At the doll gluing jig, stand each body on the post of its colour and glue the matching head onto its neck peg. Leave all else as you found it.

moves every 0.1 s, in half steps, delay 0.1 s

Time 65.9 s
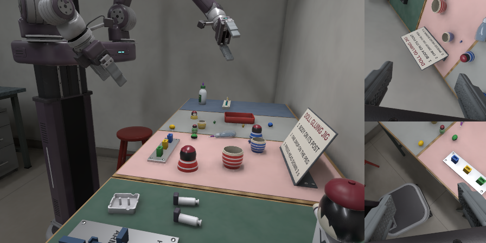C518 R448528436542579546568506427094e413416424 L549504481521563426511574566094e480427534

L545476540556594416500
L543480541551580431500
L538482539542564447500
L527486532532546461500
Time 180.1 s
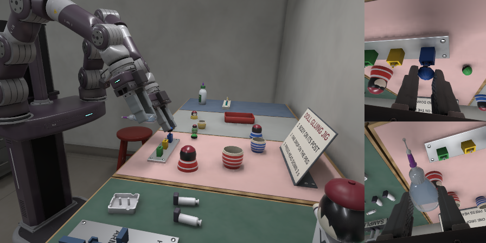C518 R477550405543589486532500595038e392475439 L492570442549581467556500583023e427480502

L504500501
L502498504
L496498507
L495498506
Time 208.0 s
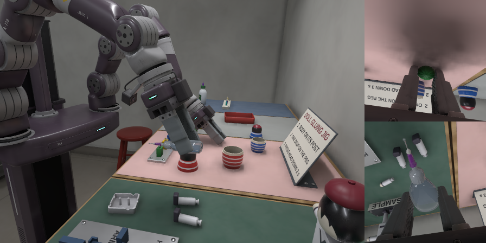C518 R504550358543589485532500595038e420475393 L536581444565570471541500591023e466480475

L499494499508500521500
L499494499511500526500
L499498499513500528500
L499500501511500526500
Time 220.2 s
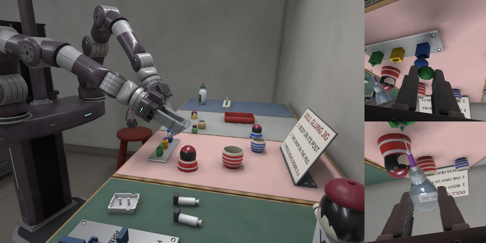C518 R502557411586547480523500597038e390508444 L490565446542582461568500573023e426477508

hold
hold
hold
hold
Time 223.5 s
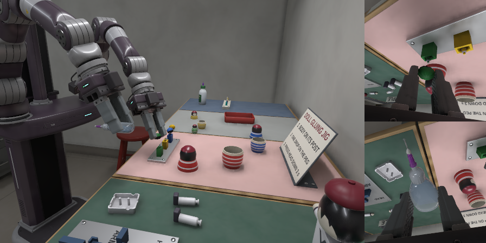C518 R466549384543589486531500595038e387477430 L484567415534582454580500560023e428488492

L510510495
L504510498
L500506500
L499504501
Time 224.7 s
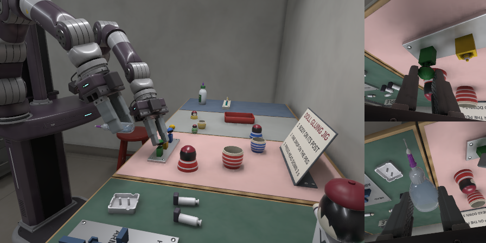C518 R466549384543589486531500595038e387477430 L486572414534582454580500560023e429492490

L499502501
hold
L499504501
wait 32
L500498503
L500492503
L499490501
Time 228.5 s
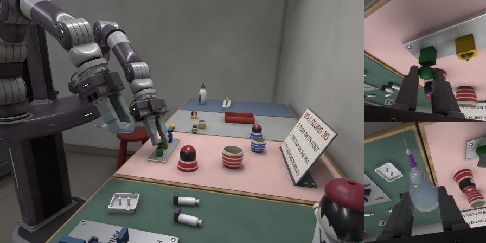C518 R466549384543589486531500595038e387477430 L486572414534582454580500560023e429492490

hold
hold
hold
L500502503
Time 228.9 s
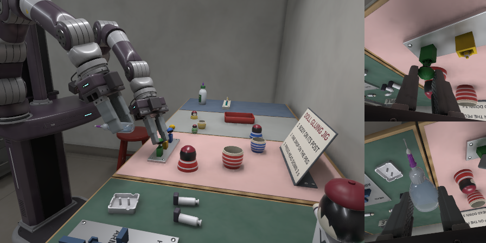C518 R466549384543589486531500595038e387477430 L486571414534582454580500560023e429492490

L500506503500500500522
hold
L499500501
hold
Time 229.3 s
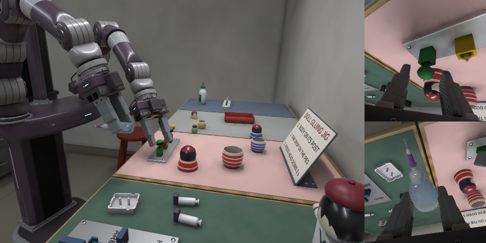C518 R466549384543589486531500595038e387477430 L486572414534582455580500560045e429492490

hold
L497486506
L496472507
L497458516500498500500
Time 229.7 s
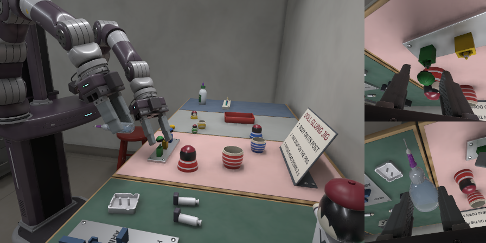C518 R466549384543589486531500595038e387477430 L486570414534582454580500560045e429491490

L500448530500494500500
L509450556501484501500
R500498503500502500500 L517458580501474501496
L521472597500470503500
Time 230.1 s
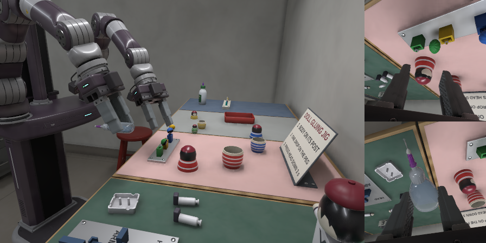C518 R466549384543589486531500595038e387477430 L487560423538583458575500567045e427484496

R499498501500500500500 L520486607502466504496
L517496610503464503500
L510504608503464503500
L506518607503464503500
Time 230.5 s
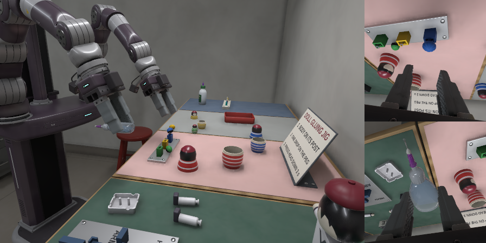C518 R466549384543589486531500595038e387477430 L492557445546583469556501583038e424476507

L502532606503464503500
L497540602502464504500
L493544598502466504500
L489542587503470503500
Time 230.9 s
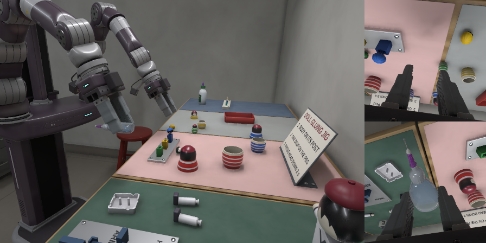C518 R466549384543589486531500595038e387477430 L492564468550585482532501595038e421473514

L487538569503474503500
L490534547501482501500
R499498501 L493528529501490501500
L495516514501494501500
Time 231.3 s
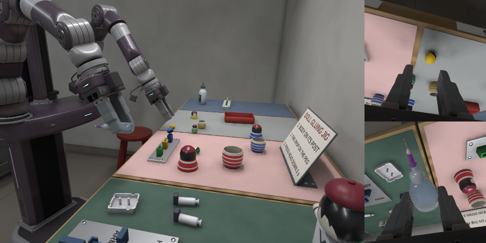C518 R466549384543589486531500595038e387477430 L490572481551586491516501599038e421474517

hold
hold
hold
hold
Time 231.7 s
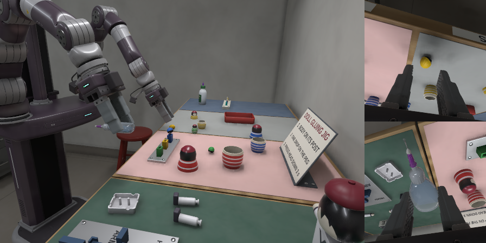C518 R466549384543589486531500595038e387477430 L489574482551586493514500599038e421475517

hold
hold
hold
hold
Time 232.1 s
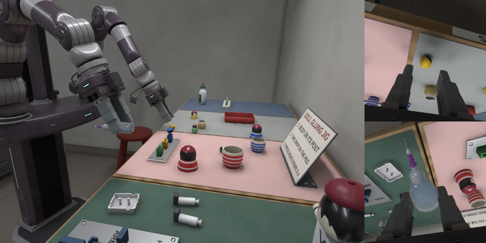C518 R466549384543589486531500595038e387477430 L489574482551586493514500599038e421475517

hold
hold
hold
hold
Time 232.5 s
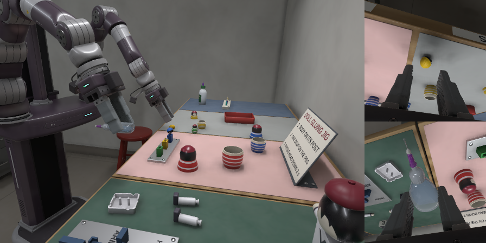C518 R466549384543589486531500595038e387477430 L489574482551586493514500599038e421475517

hold
hold
hold
hold
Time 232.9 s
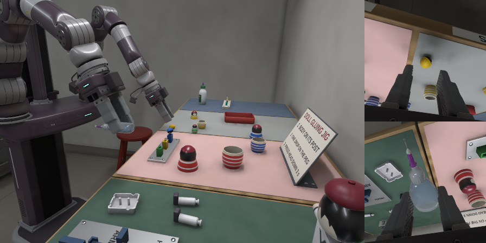C518 R466549384543589486531500595038e387477430 L489574482551586493514500599038e421475517

hold
hold
hold
hold
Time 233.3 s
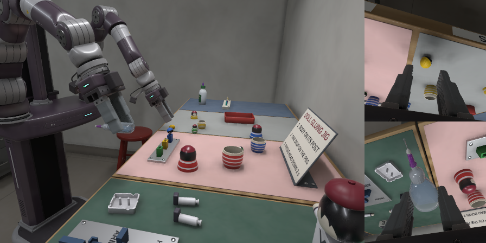C518 R466549384543589486531500595038e387477430 L489574482551586493515500599038e421475517

hold
hold
hold
hold
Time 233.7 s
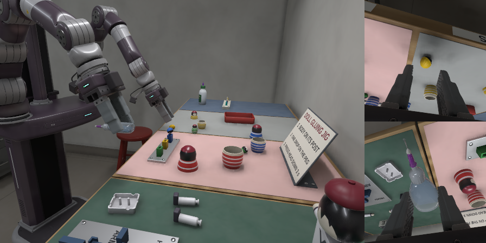C518 R466549384543589486531500595038e387477430 L489574482551586493515500599038e421475517

hold
hold
hold
hold
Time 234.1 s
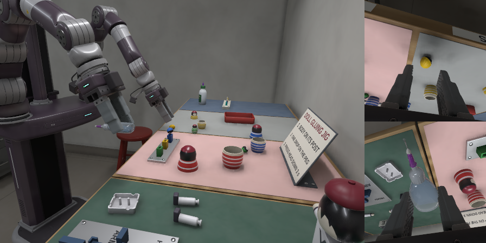C518 R466549384543589486531500595038e387477430 L489574482551586493515500599038e421475517

hold
hold
hold
hold
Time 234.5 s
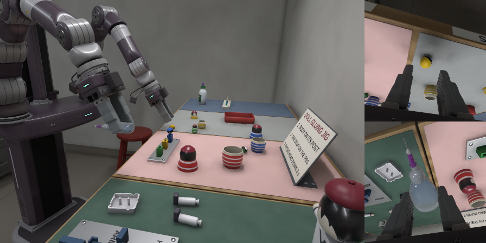C518 R466549384543589486531500595038e387477430 L489574482551586493515500599038e421475517

hold
hold
hold
hold
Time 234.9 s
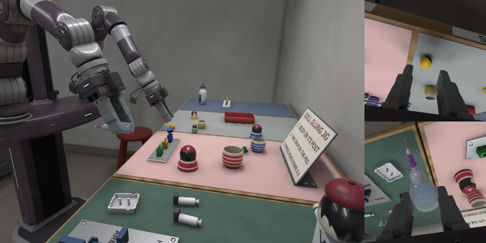C518 R466549384543589486531500595038e387477430 L489574482551586493515500599038e421475517

hold
hold
L504510498500498500500
L510522498500496500500
L511526499
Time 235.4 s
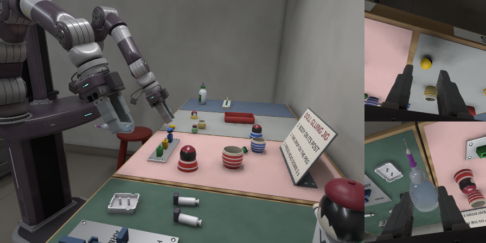C518 R466549384543589486531500595038e387477430 L490576481551586493513500599038e422476517

L511522499499500499496
L508518500
L506512500500500500497
L503506500
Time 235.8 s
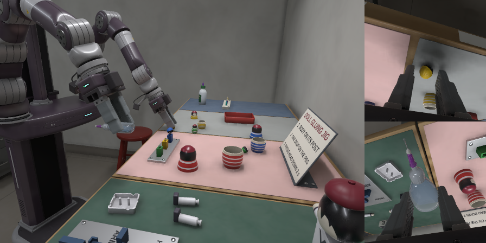C518 R466549384543589486531500595038e387477430 L493581481551586493513500599031e425480515

L501502501
hold
hold
L499498501500500500496
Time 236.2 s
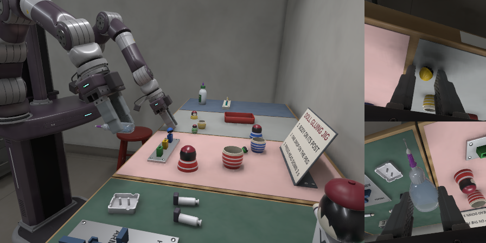C518 R466549384543589486531500595038e387477430 L493581481551586493513500599031e426481514

hold
L499500501500500500496
hold
L499498501499500499496
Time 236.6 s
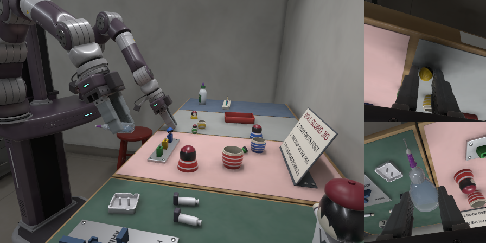C518 R466549384543589486531500595038e387477430 L493582481551586494513500599023e426481514

hold
L499498501500500500496
hold
L499498501500500500496
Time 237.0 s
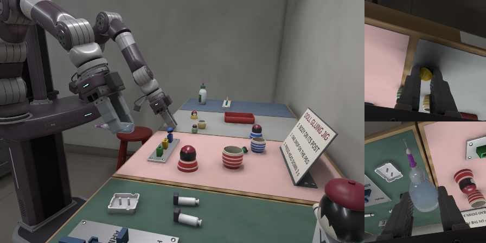C518 R466549384543589486531500595038e387477430 L493582481551586493513500599018e426481514

hold
hold
R511498515498496496500 L499486499
R524500530497494489500 L501474496
R536500543495490482500 L509462487500506500500
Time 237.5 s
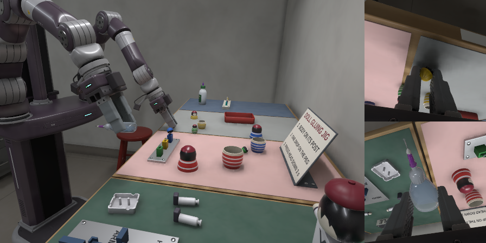C518 R468550386545588486530500596038e387477430 L493580481551586493513500599018e426480514

R547498553493486478500 L520456475500512500500
R557500565494484473500 L526458465500520497500
R567500576494482471500 L529462456498528496500
R568500583495482469500 L526468459499534499500
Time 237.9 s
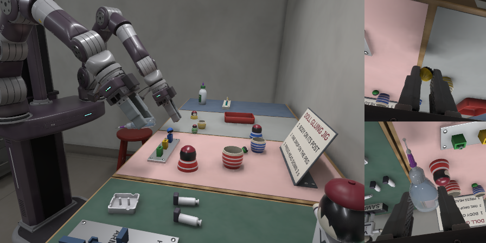C518 R480550398562578488519500598038e388477435 L498571474550585487524500597018e426477514

R568500585497482468500 L521474465499536499500
R568500585497482468500 L517478469498536496500
R566500586497482468500 L514480472498534496500
R557502578498484472500 L513480474497534497500
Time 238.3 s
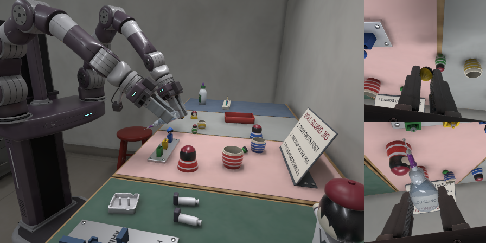C518 R495551416579561495507500600038e391483440 L503566466546585474549500587018e430476514

R546504565500486476500 L510482474499536499500
R534506549502490483500 L509484475500536497500
R522506533501494487500 L507486477498536496500
R511502518 L504484477497536497500
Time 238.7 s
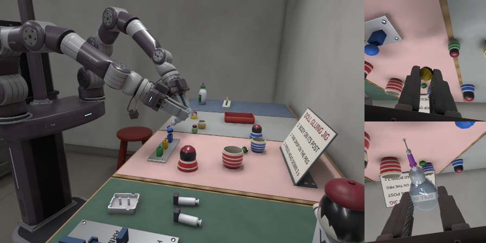C518 R505553429587549502498500600038e393497445 L505563461539584462570501571018e433477514

R502498507500498497500 L503484479499536499500
L505484480497536497500
L505486480497536497500
L503488484500532497500
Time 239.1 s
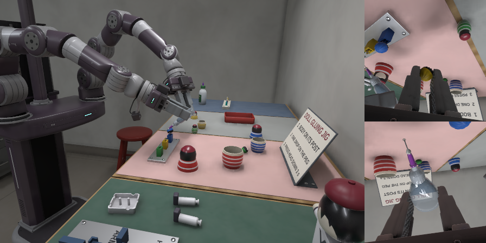C518 R506553430588547503497500600038e393500445 L507560456527583451587501550018e437479515

L502490489500526497500
L501492490499518499500
L500494494499512499500
hold
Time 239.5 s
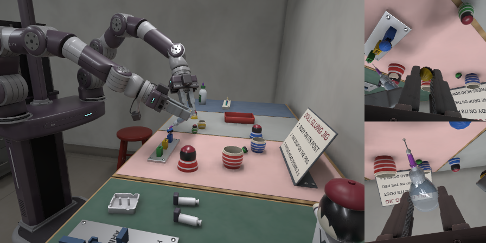C518 R506554430588547503497500600038e393500445 L508558453519582446594500534018e440482515

L497498500500502500500
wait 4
R497498500
hold
hold
R496502499 L489504506500488500500
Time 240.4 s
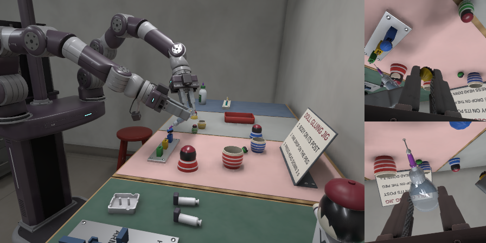C518 R506554430588547503497500600038e393500445 L508558453518582446595500532018e441483515

R496508499 L477510511500478500500
R496510499 L467514513500470500500
R496510499 L463518515500464500500
R496510499 L461520516500462500500
